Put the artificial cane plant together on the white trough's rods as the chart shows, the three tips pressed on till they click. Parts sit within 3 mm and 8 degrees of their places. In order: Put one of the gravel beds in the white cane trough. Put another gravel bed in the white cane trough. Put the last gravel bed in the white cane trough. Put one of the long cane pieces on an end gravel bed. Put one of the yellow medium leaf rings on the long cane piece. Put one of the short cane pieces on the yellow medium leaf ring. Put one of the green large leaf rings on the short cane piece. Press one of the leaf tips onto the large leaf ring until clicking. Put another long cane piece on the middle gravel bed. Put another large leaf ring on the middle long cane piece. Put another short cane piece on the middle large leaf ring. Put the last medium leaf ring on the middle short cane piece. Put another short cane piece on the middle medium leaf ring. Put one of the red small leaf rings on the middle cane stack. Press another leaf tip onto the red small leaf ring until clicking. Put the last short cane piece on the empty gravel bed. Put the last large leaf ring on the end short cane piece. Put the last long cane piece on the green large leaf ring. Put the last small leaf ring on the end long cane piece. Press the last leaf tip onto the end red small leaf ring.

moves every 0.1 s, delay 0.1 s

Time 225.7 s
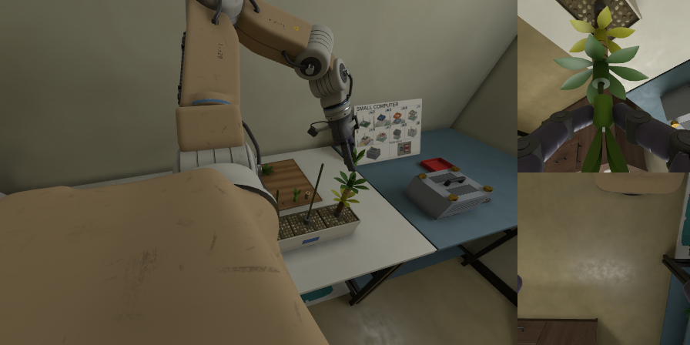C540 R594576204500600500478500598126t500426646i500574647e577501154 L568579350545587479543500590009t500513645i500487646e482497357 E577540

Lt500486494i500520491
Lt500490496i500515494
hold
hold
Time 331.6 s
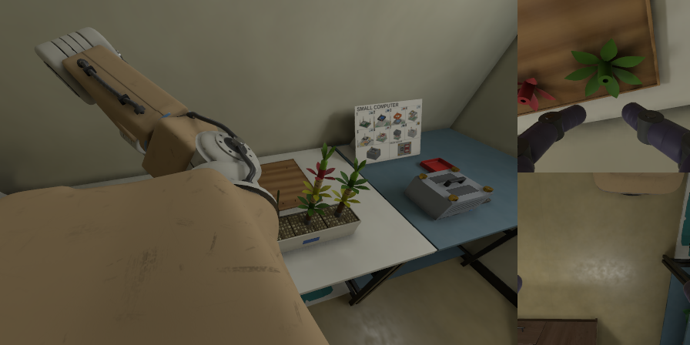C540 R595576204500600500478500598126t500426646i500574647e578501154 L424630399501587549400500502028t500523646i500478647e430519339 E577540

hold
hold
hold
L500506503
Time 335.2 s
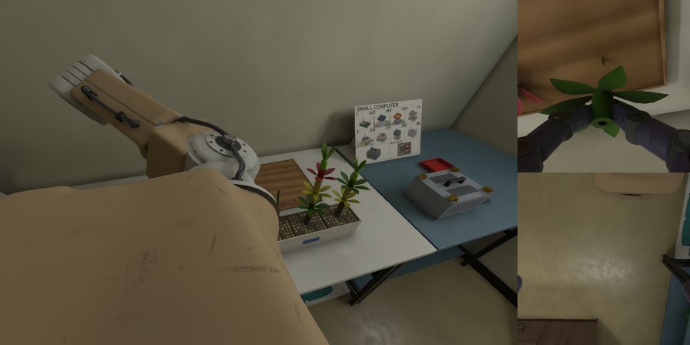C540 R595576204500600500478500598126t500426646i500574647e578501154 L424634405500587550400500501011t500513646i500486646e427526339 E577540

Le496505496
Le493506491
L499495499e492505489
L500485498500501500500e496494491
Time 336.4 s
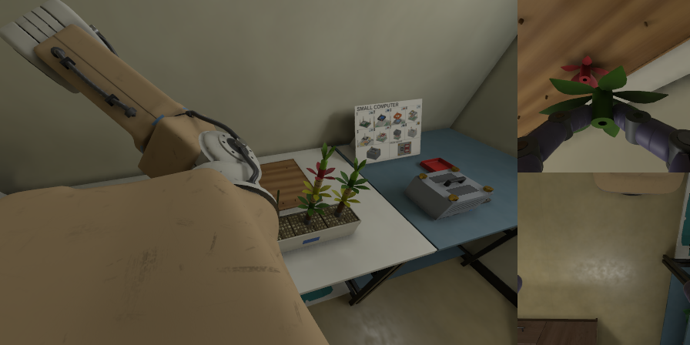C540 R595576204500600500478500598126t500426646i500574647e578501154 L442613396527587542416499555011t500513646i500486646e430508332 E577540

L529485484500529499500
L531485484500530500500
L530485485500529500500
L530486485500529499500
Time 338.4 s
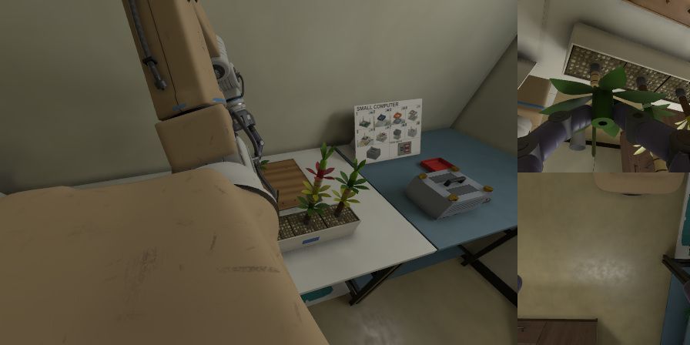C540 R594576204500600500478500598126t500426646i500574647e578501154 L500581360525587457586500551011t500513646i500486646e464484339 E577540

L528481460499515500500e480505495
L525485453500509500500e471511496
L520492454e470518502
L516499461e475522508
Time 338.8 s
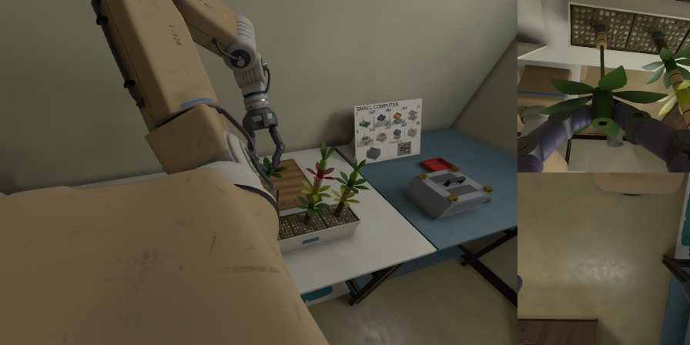C540 R594576204500600500478500598126t500426646i500574647e577501154 L510576342520587455591500541011t500513646i500486646e453488338 E577540

L512503471e484522512
L508503483e492515510
L503501492
hold
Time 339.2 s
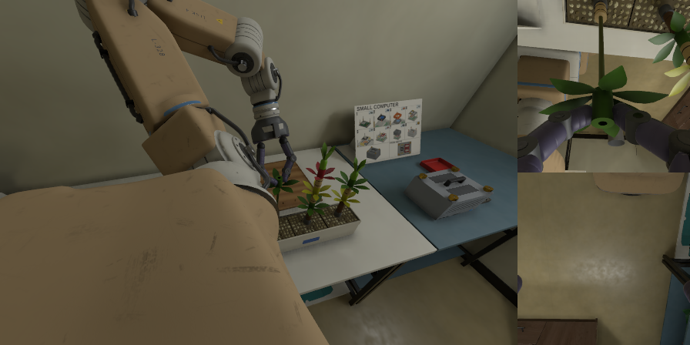C540 R594576204500600500478500598126t500426646i500574647e577501154 L513577336520587455591500541011t500513646i500486646e448494341 E577540

hold
L499500498
L499501498e498506506
L499503498e497510508
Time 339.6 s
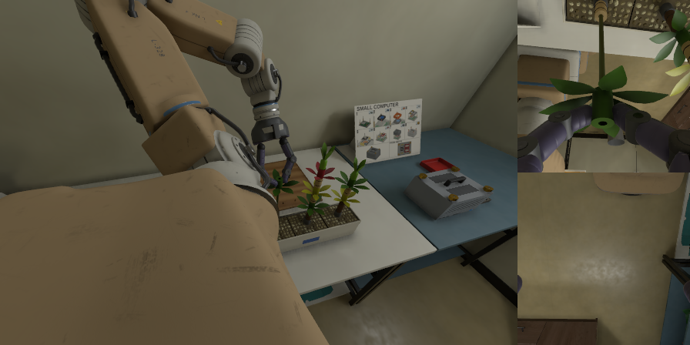C540 R594576204500600500478500598126t500426646i500574647e577501154 L513578336520587455591500541011t500513646i500486646e448495342 E577540

L499504499e497510508
L499506499e499510508
L499508499e499511510
L499511499e499514512
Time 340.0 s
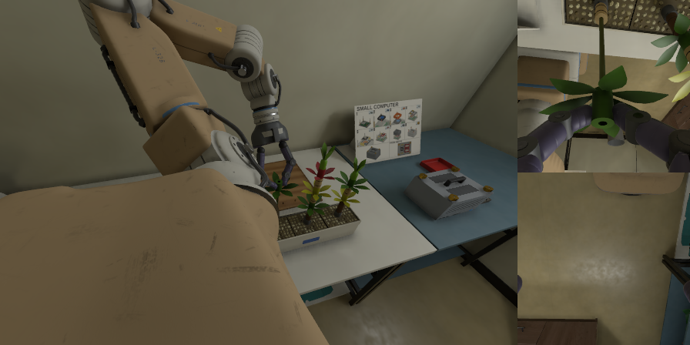C540 R594576204500600500478500598126t500426646i500574647e577501154 L513581336520587454591500541011t500513646i500486646e447500345 E577540

L499514499
L499520498
L500526498
L499533499
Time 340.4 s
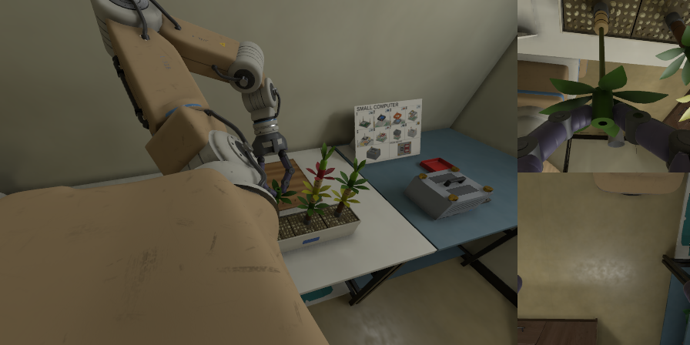C540 R594576204500600500478500598126t500426646i500574647e578501154 L513592336520587454591500541011t500513646i500486646e448505350 E577540

L499537499e512514517
L499537498e513514516
L499533499e512514515
L499527499
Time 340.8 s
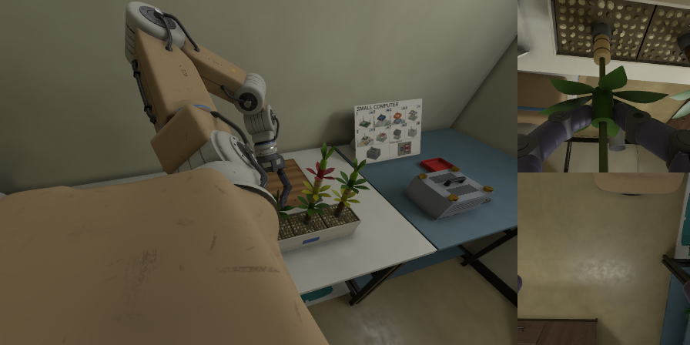C540 R594576204500600500478500598126t500426646i500574647e577501154 L513605336520586454591501541011t500513646i500486646e453511357 E577540

L499521499
L499514498
L499508499
hold
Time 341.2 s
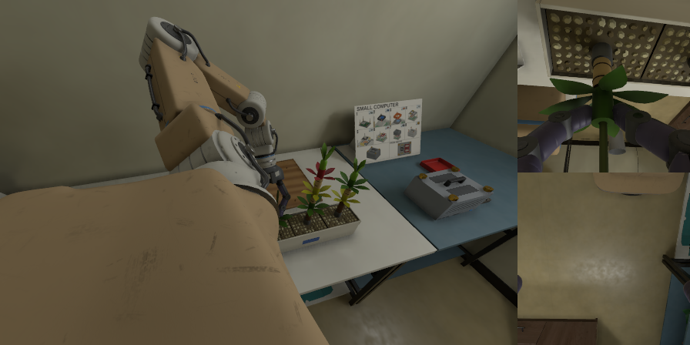C540 R594576204500600500478500598126t500426646i500574647e577501154 L513613336520587454591500541011t500513646i500486646e455515360 E577540

hold
hold
Lt500489496i500517493
Lt500496499i500506498
Lt500501500i500499500
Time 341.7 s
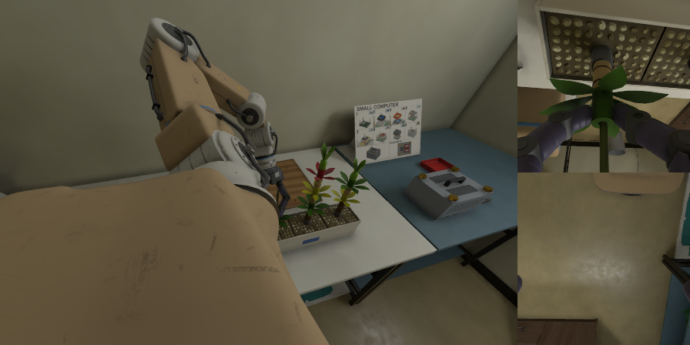C540 R594576204500600500478500598126t500426646i500574647e578501154 L513613336520587455591500541012t500514646i500485646e456515360 E577540

Lt500503500i500497500
Lt500504500i500496500
hold
Lt500503500i500499500
Li500499500
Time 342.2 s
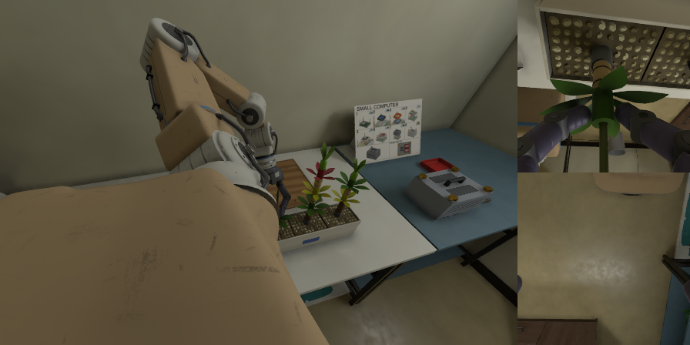C540 R594576204500600500478500598126t500426646i500574647e577501154 L513613336520587455591500541020t500518646i500481646e456515360 E577540

L499498500t500504500i500497500
L496492505t500504500i500496500
L492485513
L488479524
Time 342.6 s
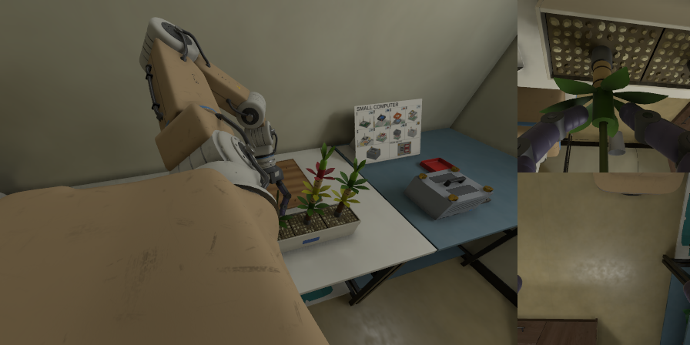C540 R594576204500600500478500598126t500426646i500574647e577501154 L511610339520587455591500541028t500522646i500478646e454512358 E577540

L483478532
L478485539
L472495543500499500500
L469506544
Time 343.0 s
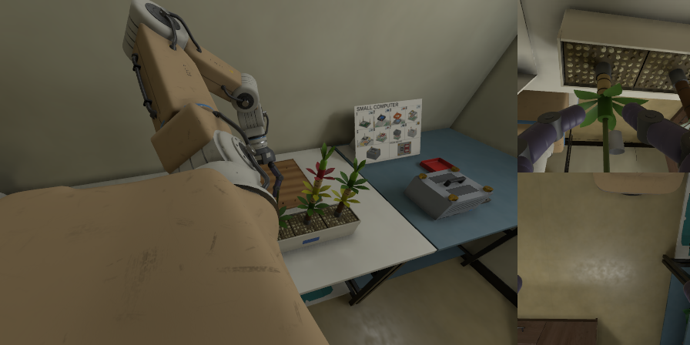C540 R594576204500600500478500598126t500426646i500574647e578501154 L505604353521587455591500541029t500523646i500477646e453507355 E577540

L467512544500499500500
L466514542500499500500
L465514540
L461515537501499501500
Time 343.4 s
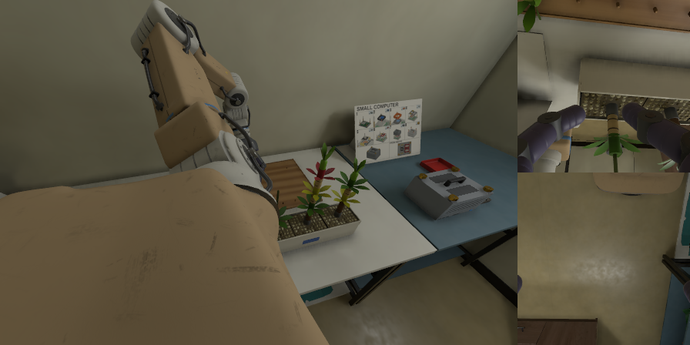C540 R594576204500600500478500598126t500426646i500574647e578501153 L491609371522586454590500543029t500523646i500477646e459511359 E577540

L457515531501498501500
L451514520
L447513508501498500500
L446511493501498500500
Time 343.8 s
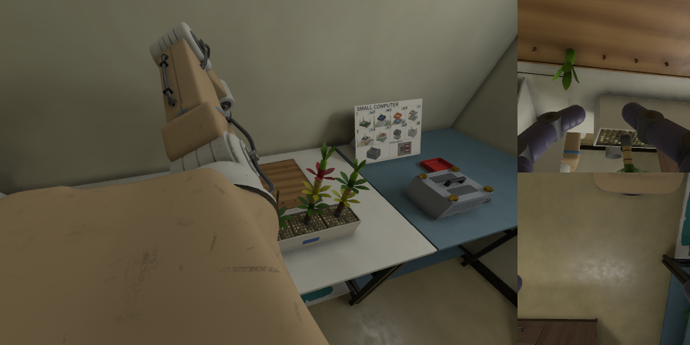C541 R594576204500600500478500598126t500426646i500574647e577501153 L471616382523586455589500545029t500523646i500477646e459518362 E577540

L447509482
L449506474501499501500
L451504469
L453504467500498501500
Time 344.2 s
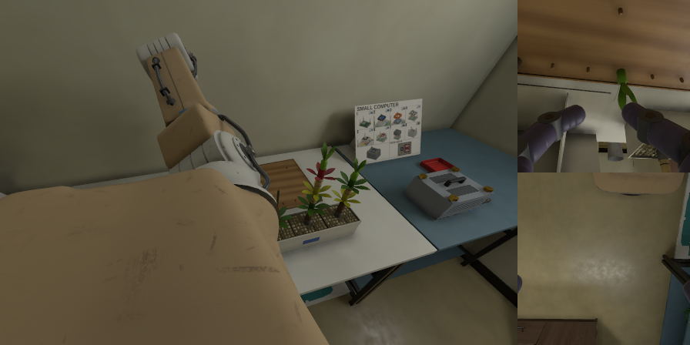C540 R594576204500600500478500598126t500426646i500574647e578501153 L452620375524586456588500547029t500523646i500477646e450518358 E577540

L453505467
L459509468500499500500
L467514471
L480518478
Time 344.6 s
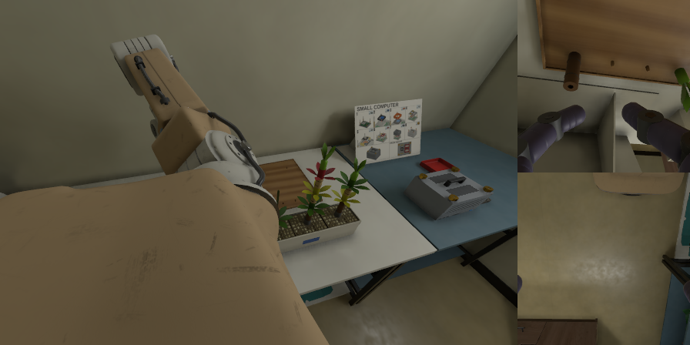C540 R595576204500600500478500598126t500426646i500574647e578501154 L433624361525586456587499549029t500523646i500477646e442520353 E577540

L492518486500500501500
L499511493
L501504497
hold
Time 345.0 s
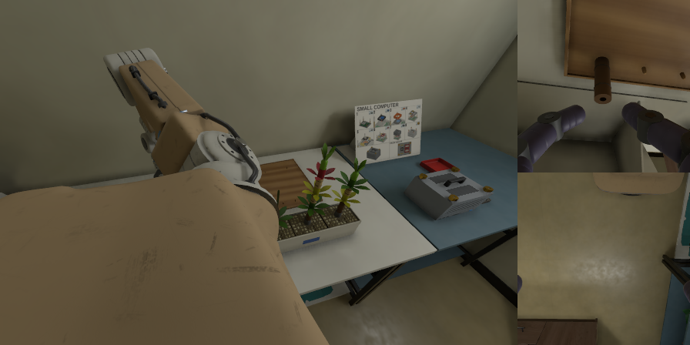C540 R595576204500600500478500598126t500426646i500574647e578501154 L431630358525586456587500549029t500523646i500477646e441523353 E577540

hold
L500505496
L502512493e495509498
L504518492e493515498
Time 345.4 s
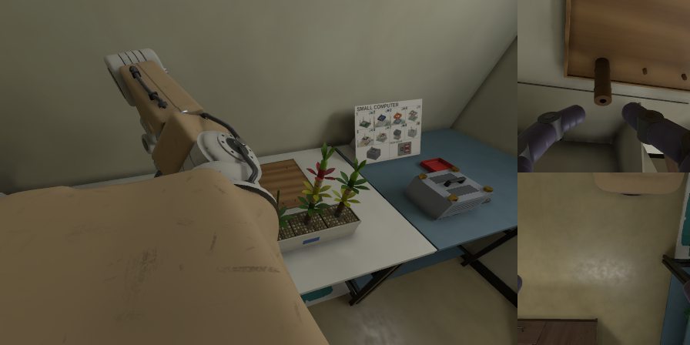C540 R595576204500600500478500598126t500426646i500574647e578501154 L431632357524586456587500549029t500523646i500477646e440525353 E577540

L504520492t500499500e491516495
L503520493t500495499i500506499e491518495
L502516494t500498500i500502500e490519494
L501509496t500495498i500507498e493513495
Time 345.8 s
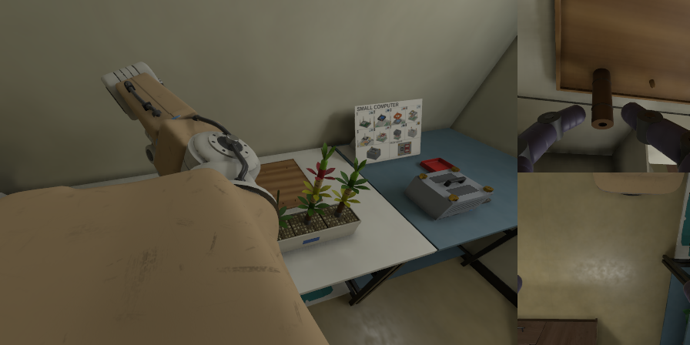C540 R595576204500600500478500598126t500426646i500574647e578501154 L433641354525586456587500549023t500520646i500480646e436533351 E577540

L501504497t500501500i500499500e496509497
L500501498i500499501
hold
hold
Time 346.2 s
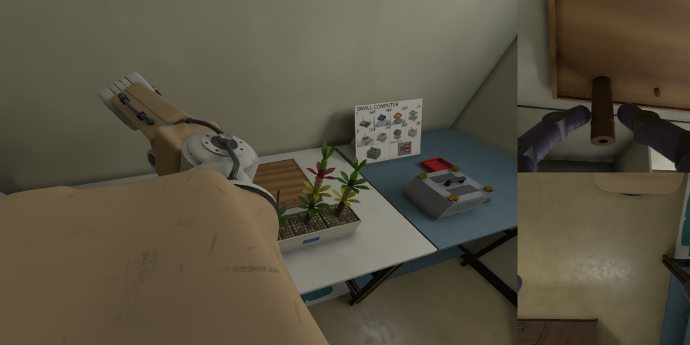C540 R595576204500600500478500598126t500426646i500574647e578501154 L434642353525587456587500549023t500520646i500480646e435535350 E577540

Lt500496500i500505500
hold
Lt500496500i500505500
Lt500496500i500505500
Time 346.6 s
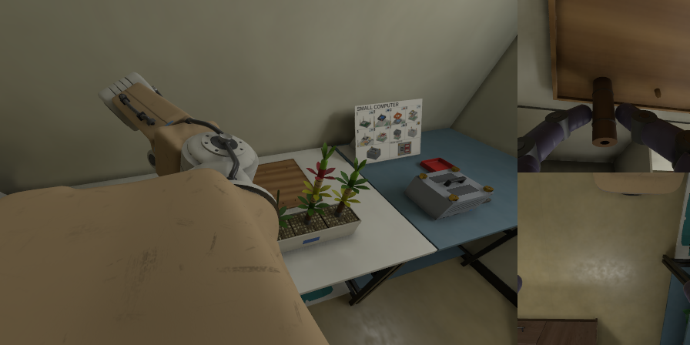C540 R595576204500600500478500598126t500426646i500574647e578501154 L434642353524587456587500549016t500517646i500484647e435535350 E577540

Lt500501500i500501499
Lt500495498i500509496
Lt500490495i500517492
Lt500485493i500521490
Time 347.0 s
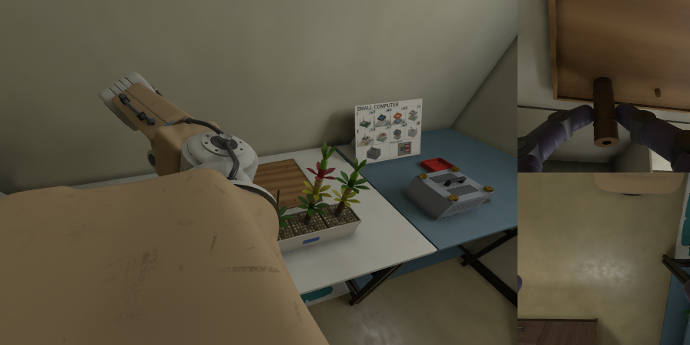C540 R595576204500600500478500598126t500426646i500574647e578501154 L434642353524587456587500549012t500515645i500486646e435535350 E577540

L499498499t500486494i500520491
L499496499
L499493499
L500489499t500488495
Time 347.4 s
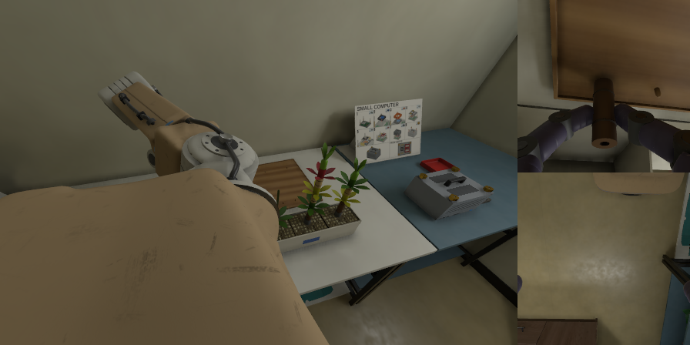C540 R595576204500600500478500598126t500426646i500574647e578501154 L433641353524587456587500549011t500514645i500486646e435534350 E577540

L500485499
L499481499
L499480499
L500482499
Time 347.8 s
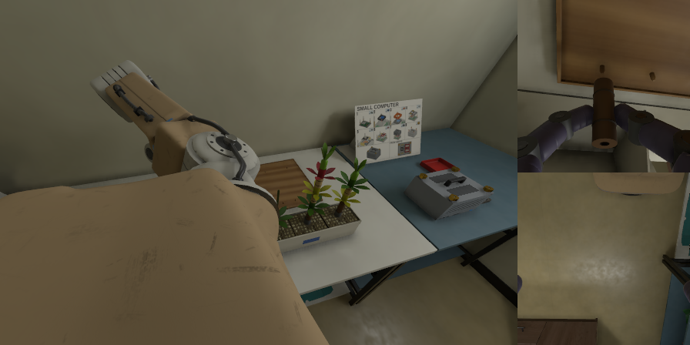C540 R595576204500600500478500598126t500426646i500574647e578501154 L433634354524587457587500549011t500514645i500486646e434528348 E577540

L500486498
L500491499
hold
hold
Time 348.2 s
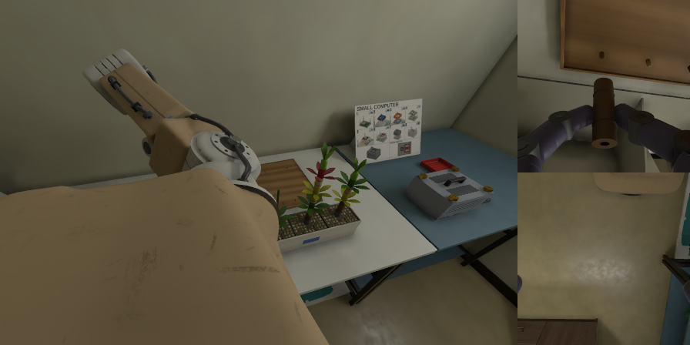C540 R595576204500600500478500598126t500426646i500574647e578501154 L434631354524587456587500549011t500514645i500486646e435525348 E577540

hold
L500487499
L503475500
L512464504
L522460509
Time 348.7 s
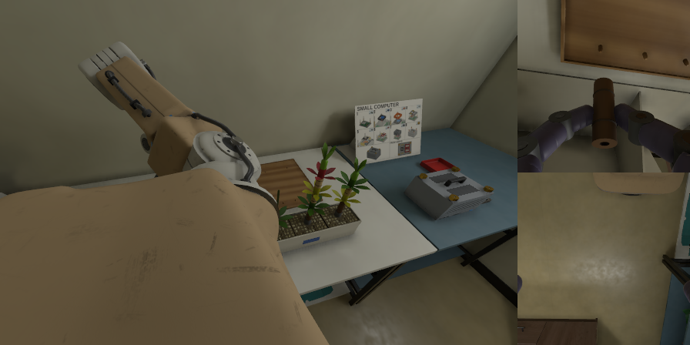C540 R595576204500600500478500598126t500426646i500574647e578501154 L435624354524587456587500549011t500514645i500486646e436517346 E577540

L534462514500501499500
L543468518e513483503
L548472520499502499500e514489507
L548474520
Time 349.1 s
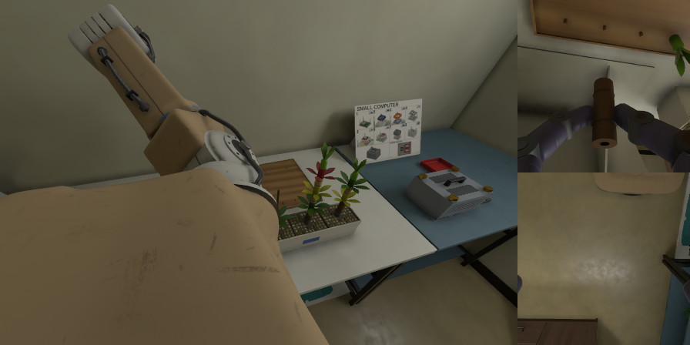C540 R595576204500600500478500598126t500426646i500574647e578501154 L452609362523587456588500547011t500514645i500486646e441509347 E577540

L549474517500501499500
L550473513500501499500
L549471503500501499500
L549471493499502499500
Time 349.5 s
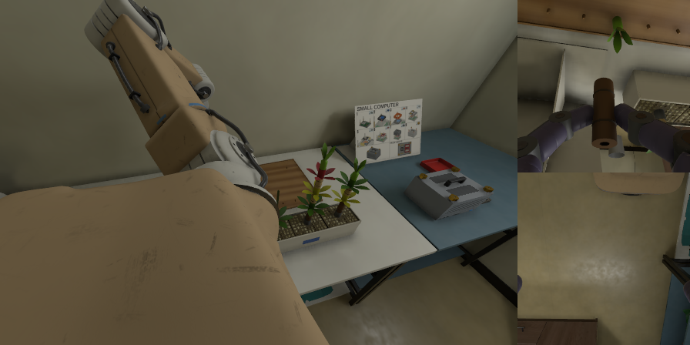C540 R594576204500600500478500598126t500426646i500574647e578501153 L473598367522587456589500545011t500514645i500486646e447504348 E577540

L546471482
L544471474500501499500
L542471470500501499500
L542472469
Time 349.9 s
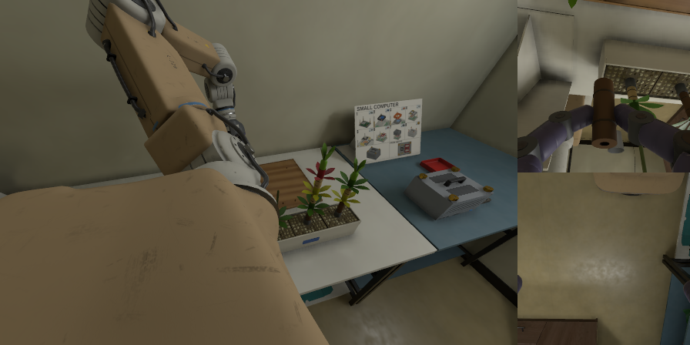C540 R594576204500600500478500598126t500426646i500574647e578501154 L492587358521587456590500543011t500514645i500486646e446501345 E577540

L543472469499501499500
L540473469499501499500
L533477466499501499500
L524482465
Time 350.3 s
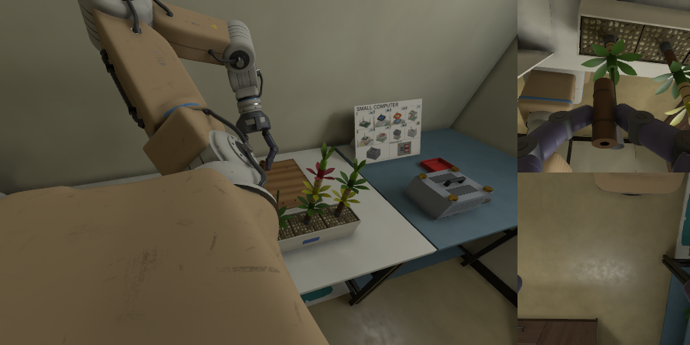C540 R594576204500600500478500598126t500426646i500574647e577501154 L508576345520587455591501541011t500514645i500486646e445501345 E577540

L515492469
L509500477
L505503488
L502501495
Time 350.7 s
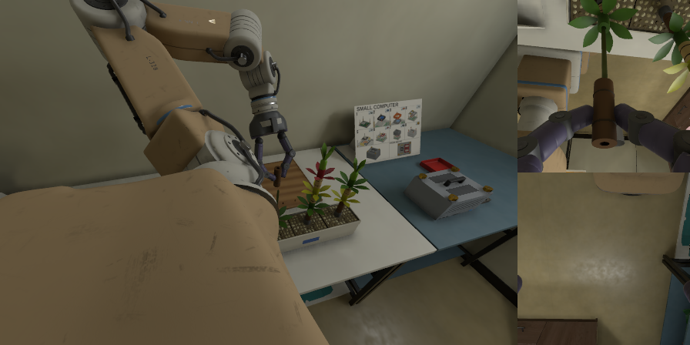C540 R594576204500600500478500598126t500426646i500574647e578501154 L512575336520587455591500541011t500514645i500486646e444504346 E577540

hold
L499498498
hold
hold
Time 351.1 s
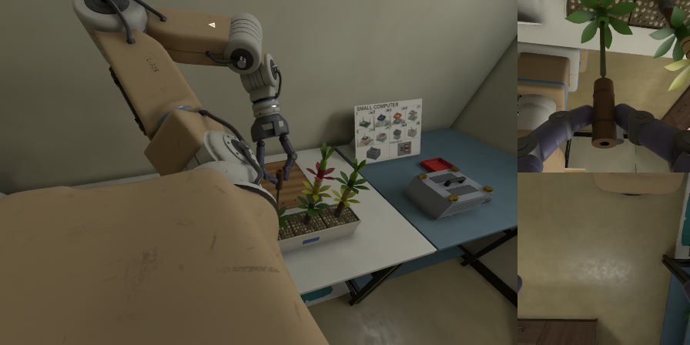C540 R594576204500600500478500598126t500426646i500574647e578501154 L513575336521587454591500542011t500514645i500486646e444504346 E577540

L499499499
L499500499
L499502499
L499504498
L500506498
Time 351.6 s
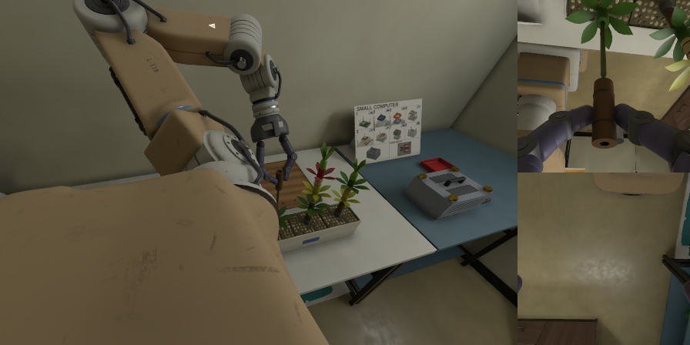C540 R594576204500600500478500598126t500426646i500574647e578501154 L513576336521587454591500541011t500514645i500486646e444505347 E577540

L499508499
L499511499
L499515499
L499522498
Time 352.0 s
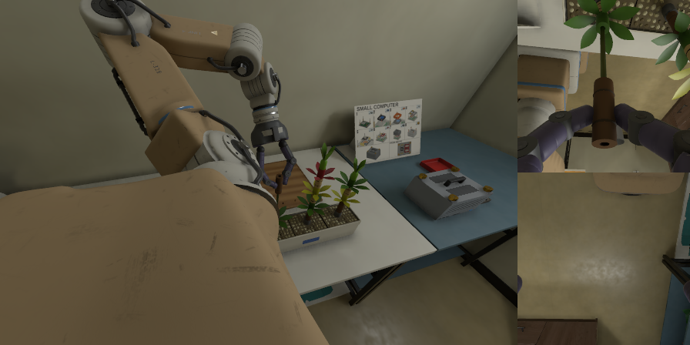C540 R594576204500600500478500598126t500426646i500574647e578501154 L513582336521587454591500542011t500514645i500486646e445507349 E577540

L499527498
L499532498
L499533499
L499528498
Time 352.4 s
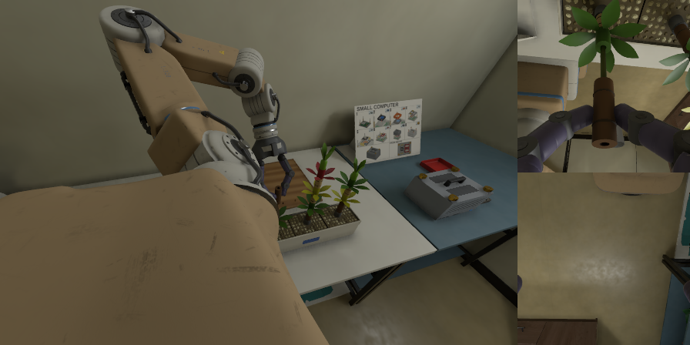C540 R594576204500600500478500598126t500426646i500574647e578501154 L513593336521586454591500541011t500514645i500487646e447512353 E577540

L499522498
L499514498
L499509499
L499504499
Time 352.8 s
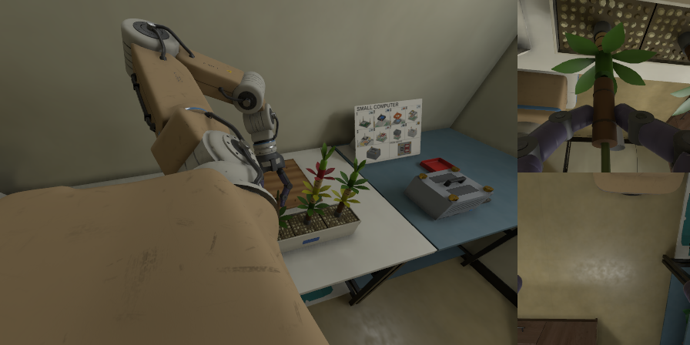C540 R594576204500600500478500598126t500426646i500574647e578501153 L513602336521586454591500541011t500514645i500487646e449515356 E577540

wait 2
Lt500491497i500515494
Lt500497499i500505498
Lt500501500i500499500
Lt500502500i500498500
hold
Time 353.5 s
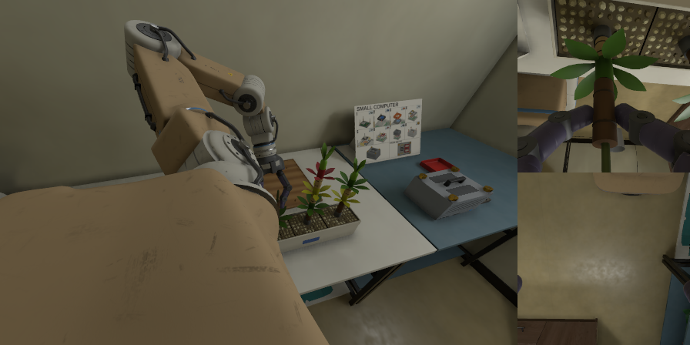C540 R594576204500600500478500598126t500426646i500574647e578501154 L513603336521587454591500542016t500517645i500484646e449515356 E577540

Li500499500
L499497499t500503500i500496500
L497492505
L493485513i500496500
L488479524t500502500i500497500
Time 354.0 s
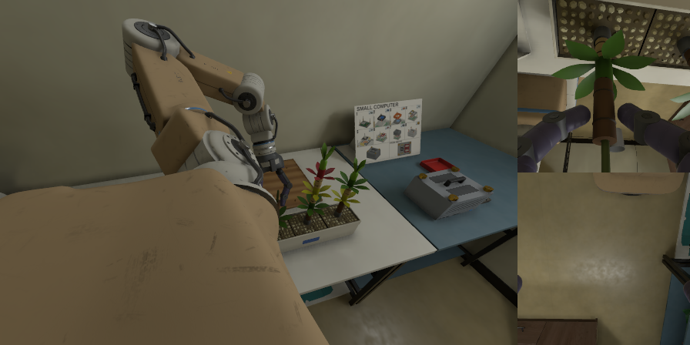C540 R594576204500600500478500598126t500426646i500574647e577501154 L511599340521587455591500542023t500520645i500480646e448513355 E577540

L483477531500499500500t500503501i500497501e495489491
L480484533500493500500
L478493532500485500500
L477503525500479500500
